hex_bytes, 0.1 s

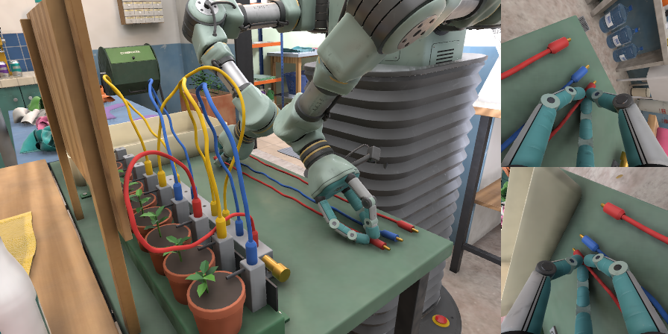R -97 333 891, -46 64 61, 39 77 -51, 5, tips 0 -12 147, 9 2 147, -10 3 147. L 181 334 496, 42 64 -64, 36 -77 -54, 4, tips 0 11 147, 9 -2 147, -9 -2 147. Base. Camera 348, -2 38 93, 100 5 0

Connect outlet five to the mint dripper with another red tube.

800800800800800800FFF8008337F57DA7EA7E88387DE7E8800800800800800800FFF800800800800800800800800800800800800
